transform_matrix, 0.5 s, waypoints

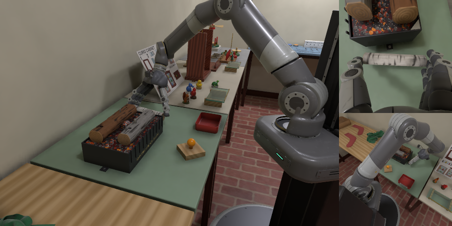R 503 -406 65, 33 38 -86, 75 -66 0, 152, tips 0 -98 173, 30 90 178, 0 94 177, -30 90 178. Base. Camera 618 625 528, -18 -89 -43, -98 19 2
matrix: 0.575 0.747 0.334 0.503 0.646 -0.665 0.376 -0.406 0.503 0.000 -0.865 0.065; gripper: 0.152; thumb: 0.000 -0.098 0.173; index: 0.030 0.090 0.178; middle: 0.000 0.094 0.177; ring: -0.030 0.090 0.178
base: 0.000 0.000 0.000

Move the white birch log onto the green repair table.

matrix: 0.720 0.683 0.120 0.474 0.676 -0.730 0.102 -0.427 0.157 0.007 -0.988 0.064; thumb: 0.000 -0.095 0.174; index: 0.030 0.089 0.178; middle: 0.000 0.089 0.179; ring: -0.030 0.089 0.179
